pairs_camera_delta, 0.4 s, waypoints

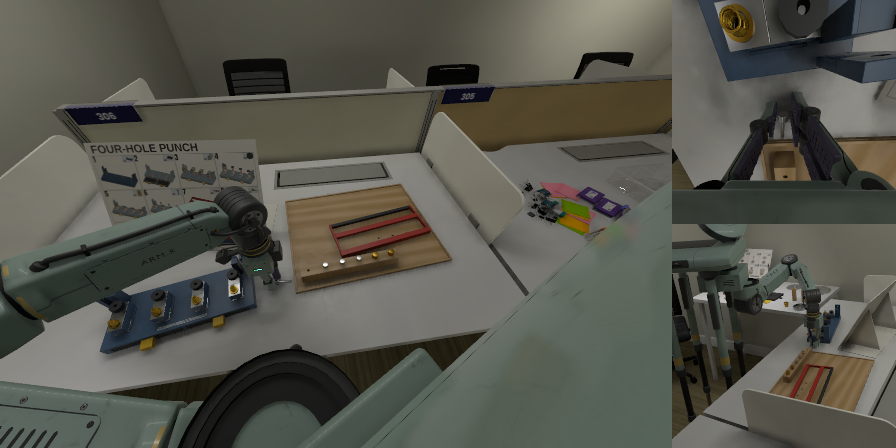R -166 143 571, 0 67 74, -18 -73 66, 18. Base. Head -32 48. Camera 542, 0 -67 -74

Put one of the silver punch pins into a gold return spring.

position x=+1 y=+0 z=+0 rotation rx=+0.3 ry=+1.0 rz=+0.1 grip=+2 | base forward=+0 left=+0 turn_left=+0.0
